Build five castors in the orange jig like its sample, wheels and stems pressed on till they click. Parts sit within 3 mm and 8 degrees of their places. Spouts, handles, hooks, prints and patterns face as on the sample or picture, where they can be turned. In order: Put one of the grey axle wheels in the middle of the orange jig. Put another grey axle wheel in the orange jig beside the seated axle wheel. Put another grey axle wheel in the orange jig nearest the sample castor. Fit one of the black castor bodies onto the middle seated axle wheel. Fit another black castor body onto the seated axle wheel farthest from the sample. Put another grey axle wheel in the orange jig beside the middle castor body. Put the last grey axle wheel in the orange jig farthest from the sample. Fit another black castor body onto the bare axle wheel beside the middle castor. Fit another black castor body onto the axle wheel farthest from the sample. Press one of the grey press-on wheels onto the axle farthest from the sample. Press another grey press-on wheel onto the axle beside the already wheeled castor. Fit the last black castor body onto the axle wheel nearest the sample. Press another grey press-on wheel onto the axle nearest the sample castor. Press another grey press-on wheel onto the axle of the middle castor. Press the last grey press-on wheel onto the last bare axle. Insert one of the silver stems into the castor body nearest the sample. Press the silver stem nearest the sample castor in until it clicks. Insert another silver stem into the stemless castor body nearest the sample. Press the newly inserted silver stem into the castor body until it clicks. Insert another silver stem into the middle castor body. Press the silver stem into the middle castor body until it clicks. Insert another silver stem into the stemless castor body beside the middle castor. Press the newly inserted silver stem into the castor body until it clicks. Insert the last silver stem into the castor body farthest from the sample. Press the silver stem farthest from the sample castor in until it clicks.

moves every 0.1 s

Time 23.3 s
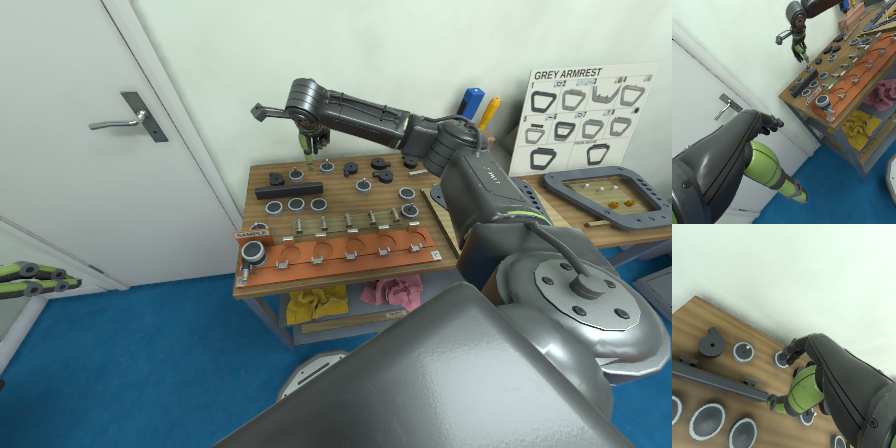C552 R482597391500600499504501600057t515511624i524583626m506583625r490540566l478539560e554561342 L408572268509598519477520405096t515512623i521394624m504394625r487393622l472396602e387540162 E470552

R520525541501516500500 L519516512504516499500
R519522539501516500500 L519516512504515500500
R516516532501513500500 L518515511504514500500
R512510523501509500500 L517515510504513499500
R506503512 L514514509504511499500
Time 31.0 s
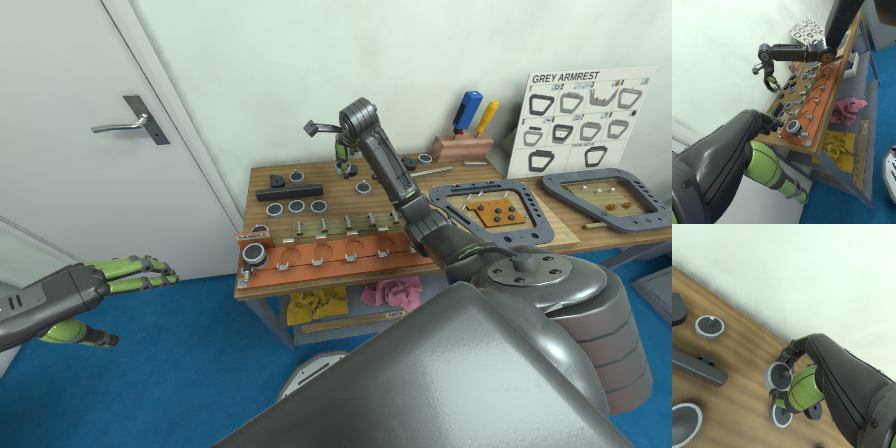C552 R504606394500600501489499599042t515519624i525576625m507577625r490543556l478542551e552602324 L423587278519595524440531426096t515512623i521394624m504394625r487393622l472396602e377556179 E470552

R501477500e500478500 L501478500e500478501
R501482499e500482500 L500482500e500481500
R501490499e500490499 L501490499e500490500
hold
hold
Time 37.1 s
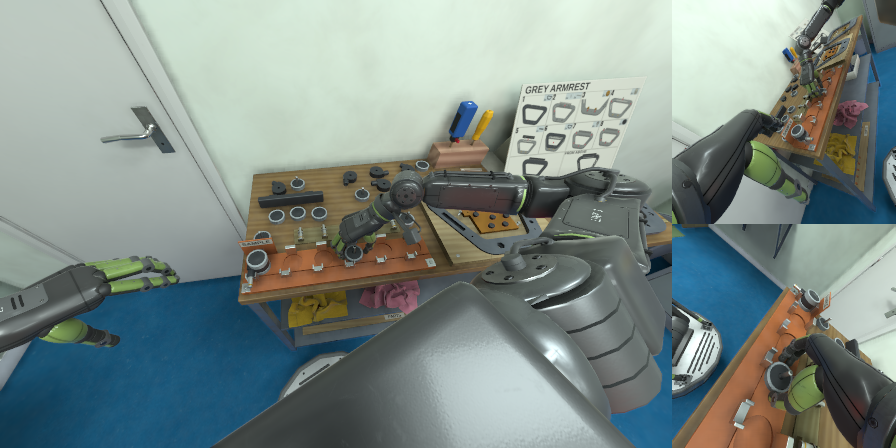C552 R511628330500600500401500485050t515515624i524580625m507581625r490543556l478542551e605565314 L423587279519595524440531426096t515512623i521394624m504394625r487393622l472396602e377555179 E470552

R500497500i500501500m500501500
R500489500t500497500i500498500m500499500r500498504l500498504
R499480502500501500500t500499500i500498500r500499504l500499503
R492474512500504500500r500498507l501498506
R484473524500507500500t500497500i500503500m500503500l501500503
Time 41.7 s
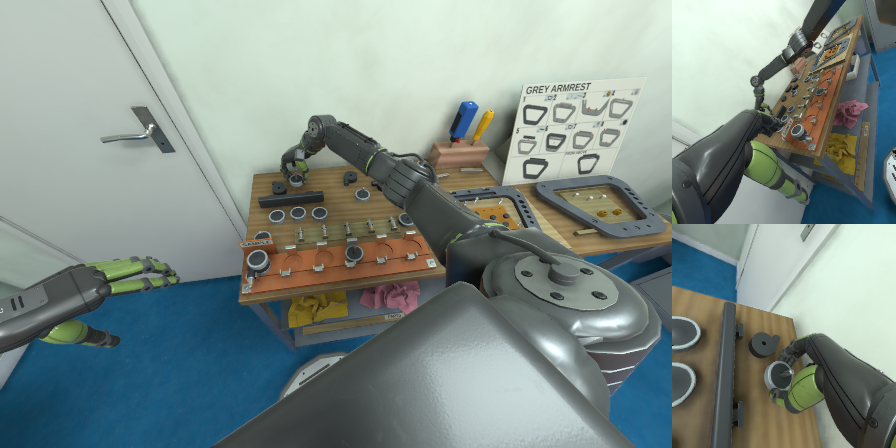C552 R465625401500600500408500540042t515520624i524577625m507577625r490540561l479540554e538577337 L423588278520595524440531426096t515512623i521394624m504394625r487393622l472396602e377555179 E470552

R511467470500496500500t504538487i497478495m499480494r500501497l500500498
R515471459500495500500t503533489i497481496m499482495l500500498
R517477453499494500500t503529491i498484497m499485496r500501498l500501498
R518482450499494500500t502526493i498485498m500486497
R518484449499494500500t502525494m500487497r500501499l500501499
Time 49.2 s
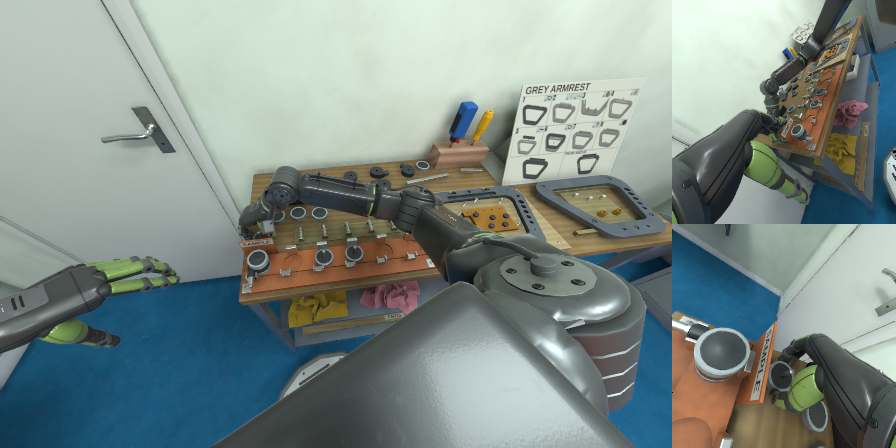C552 R445631343500600500400500510042t516520624i524577625m506577625r490540563l479539557e545591331 L423588278520595524440531426096t515512623i521394624m504394625r487393622l472396602e377555179 E470552

R501488500t504543483i498476494m500477492r500500497
R501476500l500501498
R502463500t504540485i497478494m499478493r500500497l500500498
R503456499t504536487i497481495m499481494l500500498
R511454492t503532490i497483496m499483495r500501497l500501498
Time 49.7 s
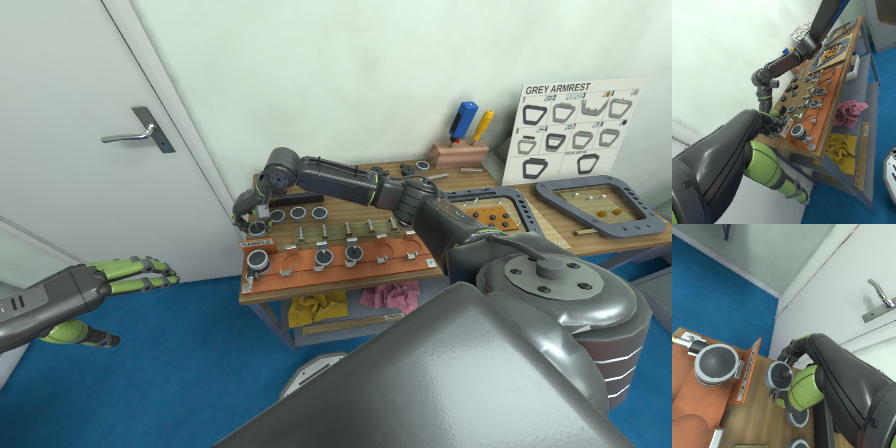C552 R446617343499600500400500510042t515520624i524576625m506577625r490540559l479540553e544586334 L423588278520595524440531426096t515512623i521394624m504394625r487393622l472396602e377555179 E470552

R521458483t503529491i498485497m500485496l500501498
R531465477t503528492m500486496e523485506
R536474472t502527493i498486498r499501499l500501499
R539489469
R538505470
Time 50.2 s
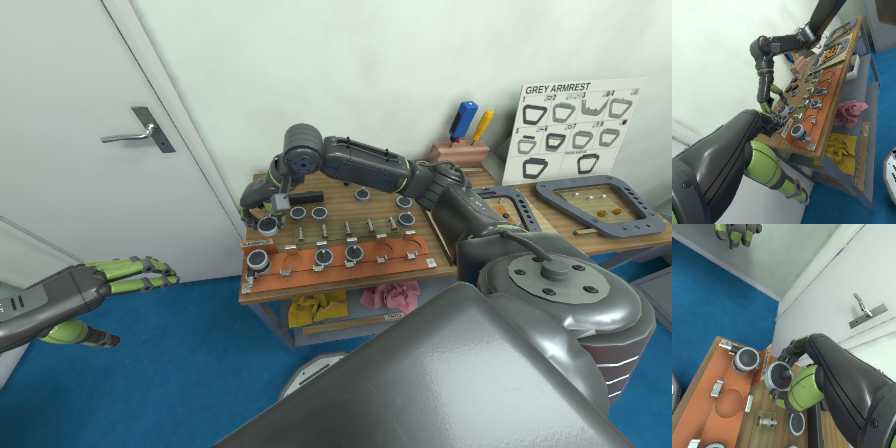C552 R461602331499600500400499510043t515519624i524576626m506577625r490542557l478542551e557580336 L423588278520595524440531426096t515512623i521394624m504394625r487393622l472396602e377555179 E470552

R530523476t502529492i498485497r500501499
R520534484t503531491i498484497m500485496
R511534491t503534489i498483496m500483495r500501499
R505525496t503535489i498482496
R502513498
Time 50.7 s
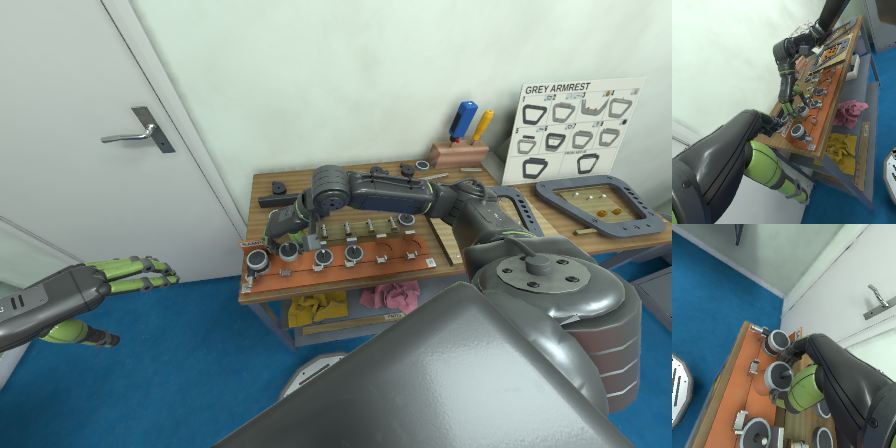C552 R470616323500600500400500510042t515519624i524576626m506576625r490543556l478542551e569586330 L423588279519595524440531426096t515512623i521394624m504394625r487393622l472396602e377555179 E470552

R501504499m499483495
hold
hold
R501504499t503533489i498483496m500484495
R501511499
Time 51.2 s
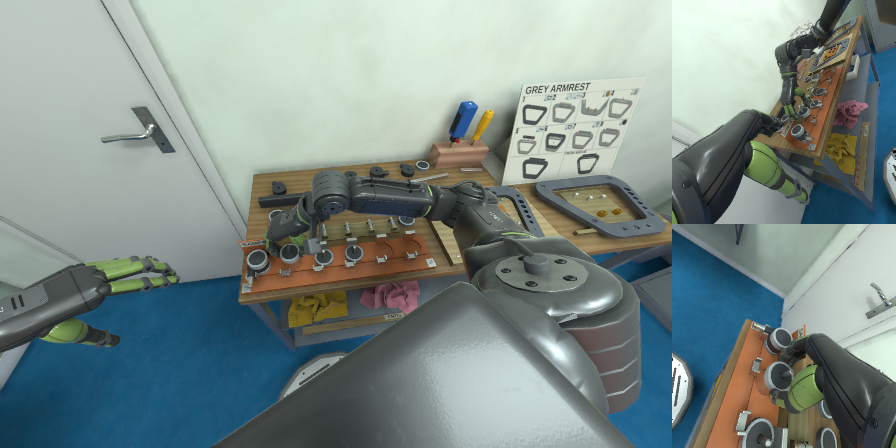C552 R470618323500600500400500510042t515519624i524576626m505576625r490543556l478542551e569587330 L423588279519595524440531426096t515512623i521394624m504394625r487393622l472396602e377555179 E470552

R501517500
R501518500
R501515499
R501510499
R501505499
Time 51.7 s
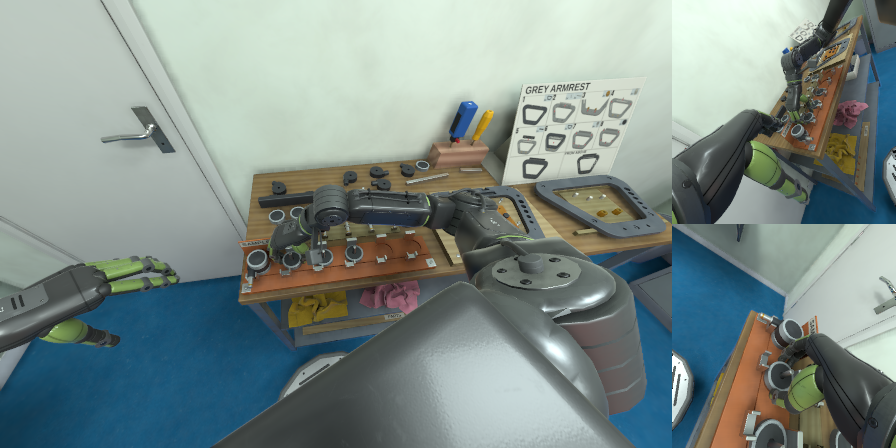C552 R470627323500600500400500510042t516519624i524576625m506576625r490543556l478542551e570590327 L423588279519595524440531426096t515512623i521394624m504394625r487393622l472396602e377555179 E470552

R501502500
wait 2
Rt502532490
hold
Rt502525494i499487498m500488497
Rt501509498i500496499m500496499
Rt500499500i500501500m500501500
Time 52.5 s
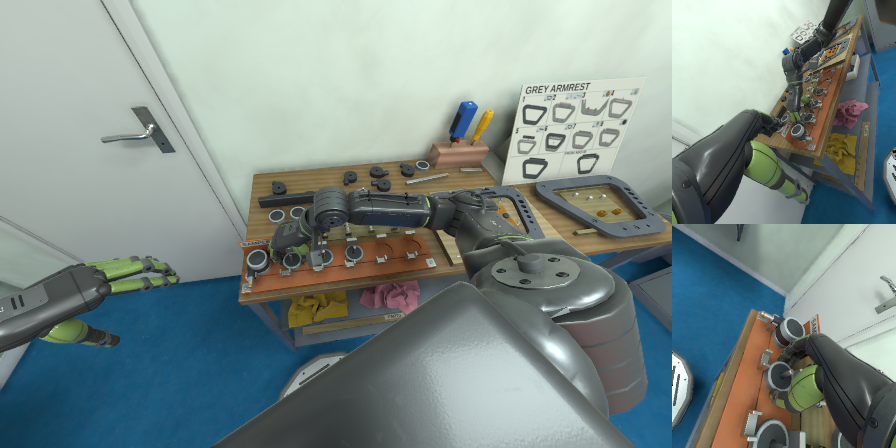C552 R470628324500600500400500510043t516519624i524576626m506577625r490543556l478542551e570590327 L423588279519595524440531426096t515512623i521394624m504394625r487393622l472396602e377555179 E470552

Rt500497500i500503500m500503500
Rt500496500i500505500m500505500
hold
Rt500496500i500501500m500501500r500500501l500500501
Rt500498500m500498500r500500503l501498503
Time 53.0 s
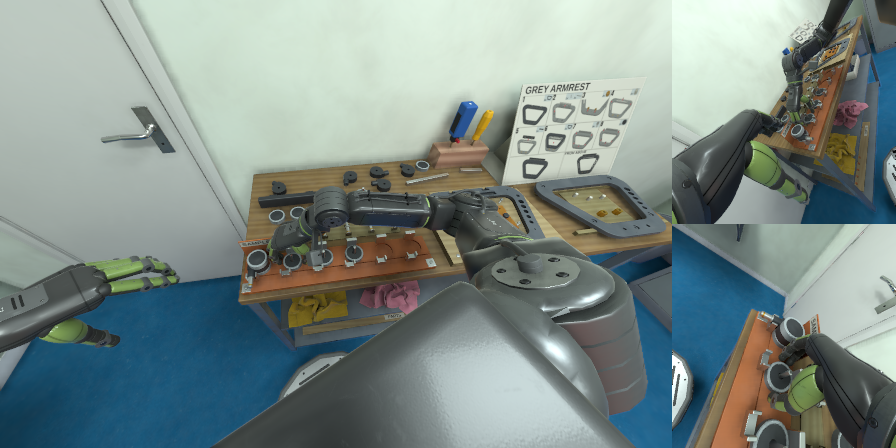C552 R470628324500600500400500510053t515514624i524581625m506582625r490543556l478542551e570590327 L423588279519595524440531426096t515512623i521394624m504394625r487393622l472396602e377555179 E470552

R501498499r500499503l500499503
R501488499t500501500r500498506l501498505
R501475500m501500500r500499504l500499503
R501462501r500500504
R503456504t500497500i499503500m500503500r500500502l500500502
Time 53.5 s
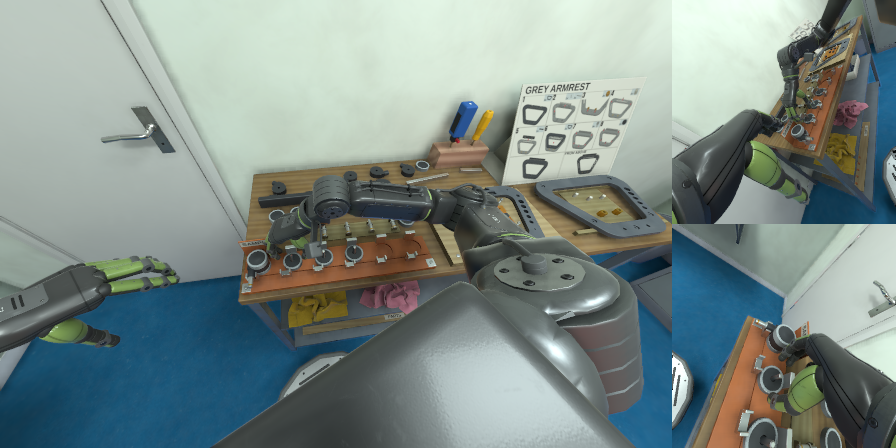C552 R471618324500600500400500510052t515514624i524580625m506580625r490541563l478539556e569587330 L423588279519595524440531426096t515512623i521394624m504394625r487393622l472396602e377555179 E470552

R510463519500501500500m500503500r500500502
R518478536500502499500r500500502
R523492546500503500500l501500502
R524501549500503500500r500499501
R525506550500503500500r500499501
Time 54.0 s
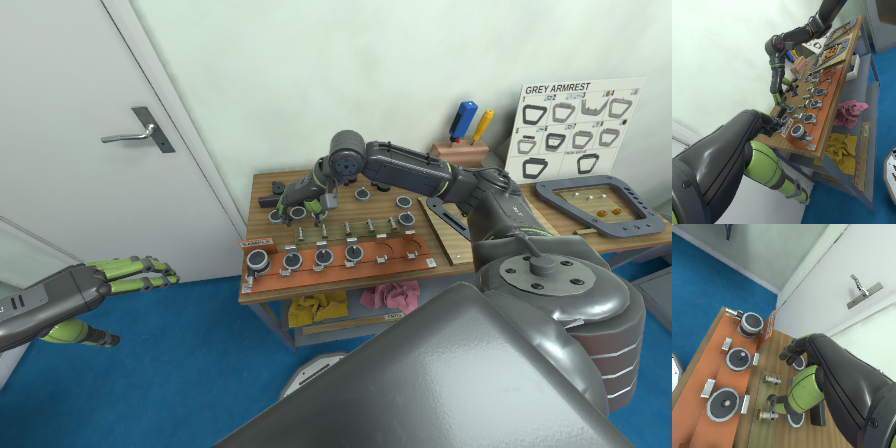C552 R479608343500600500401500513057t515511624i523583625m506582625r490541566l479539559e577578331 L423588279520595524440531426096t515512623i521394624m504394625r487393622l472396602e377555179 E470552

R524508548500503500500
R523510547500503500500
R523511548500503500500
R524511549500503500500
R524512548501503500500
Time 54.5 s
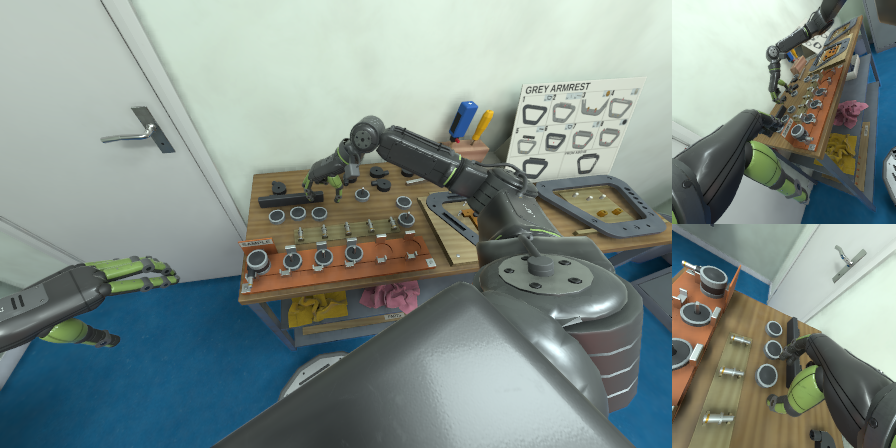C552 R492614369500600499402500519058t515511624i523583625m506583625r490540566l479539560e580577329 L423588279519595524440531426096t515512623i521394624m504394625r487393622l472396602e377555179 E470552

R523512548501503500500
R522511547
R523511547501503500500
R523511547501503500500
R523510547501503500500
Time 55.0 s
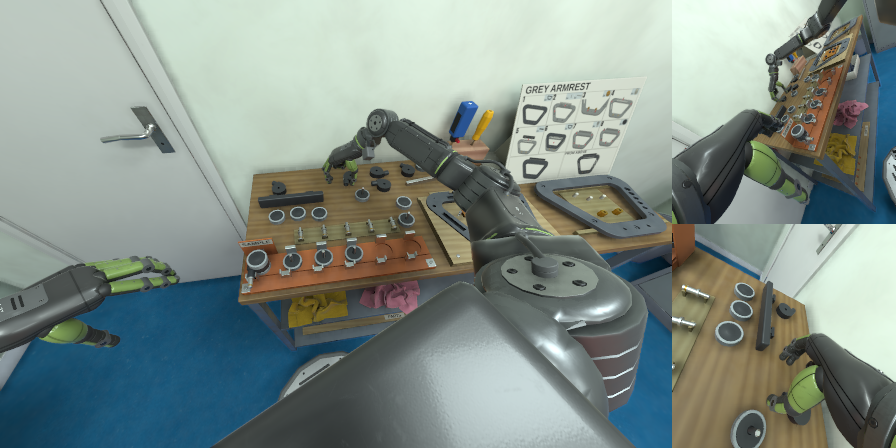C552 R504621395499600499403500524058t515511624i523583625m506583625r490540566l479539560e573578332 L423587278519595524440531426096t515512623i521394624m504394625r487393622l472396602e377555179 E470552

R522509545501503500500
R517507535
R512503524501502499500
R507500512
R503499503
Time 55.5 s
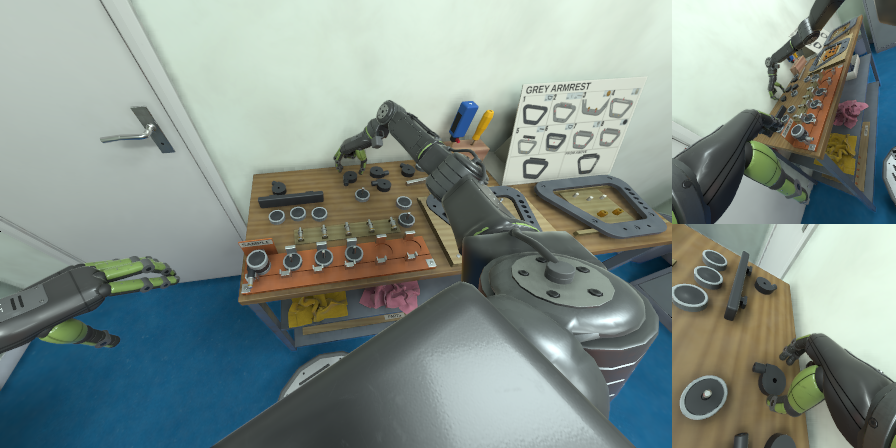C552 R512625411500600500404500527058t515511624i523583625m506583625r490540566l479539560e560574337 L423587278519595524440531426096t515512623i521394624m504394625r487393622l472396602e377555179 E470552

R501499500
R500499499500500500500
hold
R500500499
R500509499
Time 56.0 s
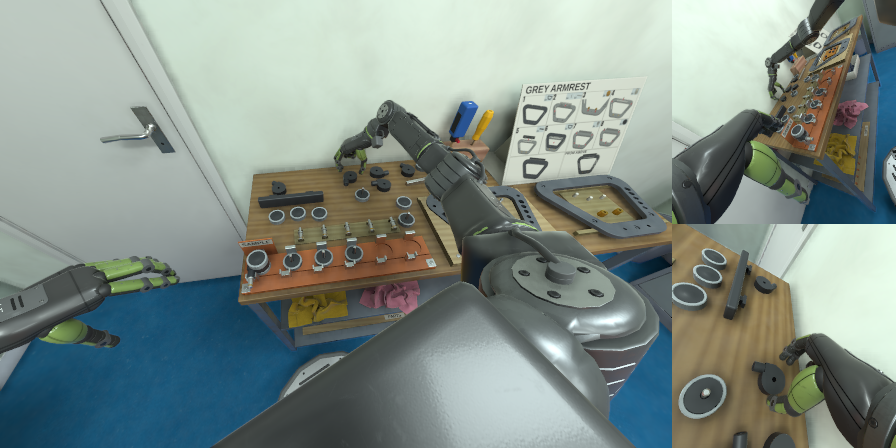C552 R512625412500600500404500527058t515511624i523583625m506583625r490540566l479539560e560574337 L423587278519595524440531426096t515512623i521394624m504394625r487393622l472396602e377555179 E470552

R501518499
R501516499
R501508499
R500503499
hold
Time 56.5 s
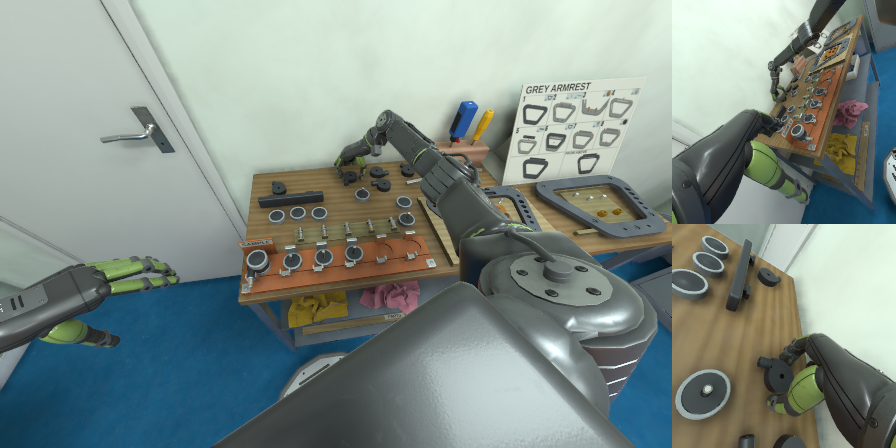C552 R512632412500600500404500527058t515511624i523583625m506583625r490540566l479539560e558576337 L423587278519595524440531426096t515512623i521394624m504394625r487393622l472396602e377555179 E470552

hold
Rt500507500i500494500m500494500
Rt500513500i500488500m500488500
Ri500488500
Rt500509499i500497499m500497499r500500499l500500499
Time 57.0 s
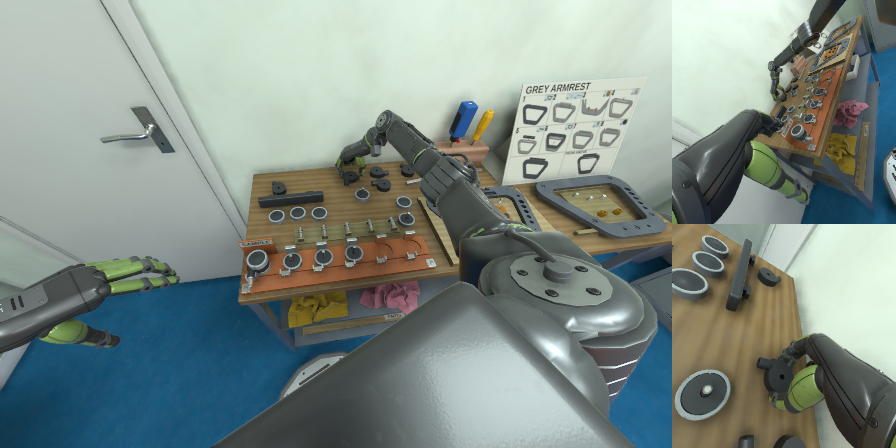C552 R512632412500600500404500527044t515516625i524576626m506574626r490540566l479539560e558576337 L423587278519595524440531426096t515512623i521394624m504394625r487393622l472396602e377555179 E470552

Rt502526494i499490498m500493497r500500497l500500497
Rt504541486i498482495m499485494
R500497498t505541484i498478494m499482493r500500497l501500497
R498491491500499500500t505543483i498474493m499478492r500500497l501501498
R496485482l501501498e527501493
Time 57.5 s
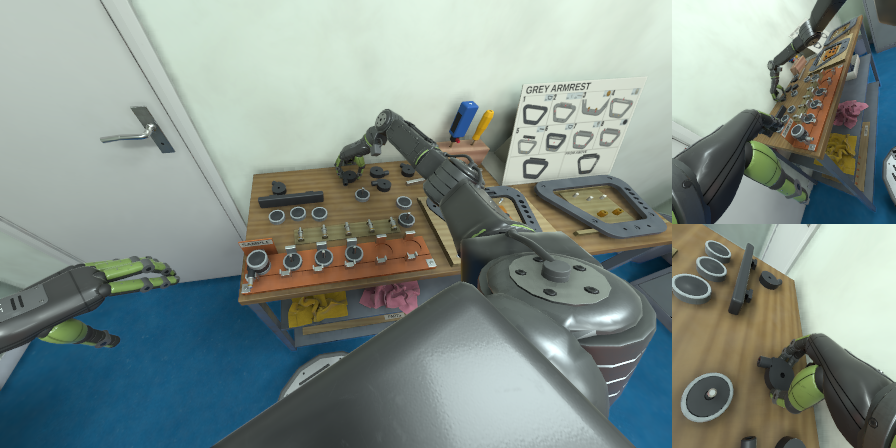C552 R512630410500600500404500527041t515520624i524578625m506575625r490540562l479540556e560577336 L423588278519595524440531426096t515512623i521394624m504394625r487393622l472396602e377555179 E470552

R494482469500499500500r500500497l500500498
R491483458500498500500t505536487i497478495m500482494l500500498
R488484452t504529491i497481496m500486496r500501497l500500498
R487485448500498501500t504531490m500485495r500501497l500501498
R487486447499497500500t504534489i498479496m499484495l500501498
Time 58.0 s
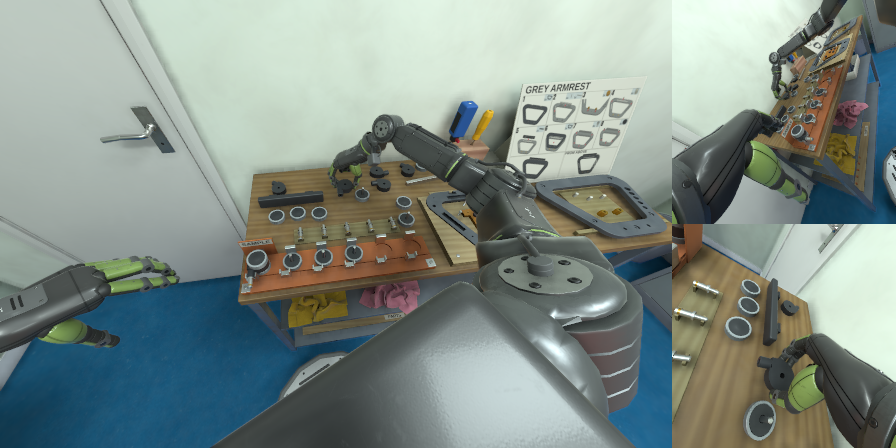C552 R506621386500600501403500524041t515519624i523577625m506574625r490541558l479541552e580577329 L423587278519595524440531426096t515512623i521394624m504394625r487393622l472396602e377555179 E470552

R487487446499497500500t504536488m499483495r500501498
R487488448i498478495l500501499
R487489447499498501500r499501499
R487490447499497500500
R487491447500497500500t504535489i499479496m500484495r499502499
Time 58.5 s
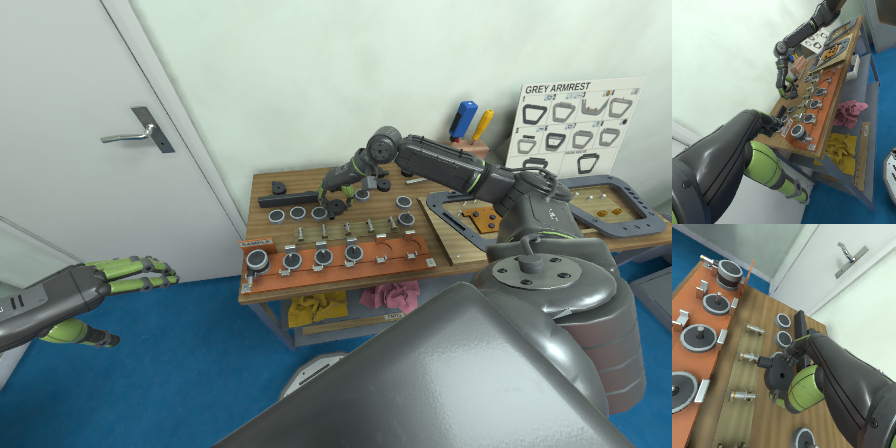C552 R499616358500600500402500519041t515520624i523577625m505574625r490542556l478542551e590574324 L423587279519595524440531426096t515512623i521394624m504394625r487393622l472396602e377555179 E470552

R486492447500497500500
R487493448t504534489r500501500e504498498
R488496448499498500500t504533489i498480495m500485495
R488497451499498501500t503532490
R491501461500498501500t503531491i498481496m500486496
